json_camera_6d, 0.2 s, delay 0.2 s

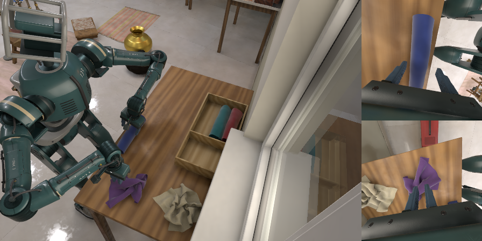R -258 242 1029, -7 65 76, -92 -33 20, 16. L -260 40 1297, -27 54 79, -84 -54 8, 74. Base. Camera 1102, 6 -65 -76
{"right": {"position": [-0.258, 0.242, 1.029], "rotation": [-0.383, 0.685, -0.620, -0.922, -0.330, 0.204], "gripper": 0.016}, "left": {"position": [-0.260, 0.040, 1.297], "rotation": [-0.474, 0.642, -0.603, -0.837, -0.540, 0.084], "gripper": 0.074}, "base": [0.000, 0.000, 0.000]}

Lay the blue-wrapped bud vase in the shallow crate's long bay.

{"right": {"position": [-0.258, 0.242, 1.029], "rotation": [-0.383, 0.685, -0.620, -0.922, -0.331, 0.204], "gripper": 0.016}, "left": {"position": [-0.254, 0.045, 1.303], "rotation": [-0.401, 0.676, -0.618, -0.849, -0.528, -0.026], "gripper": 0.074}, "base": [0.000, 0.000, 0.000]}
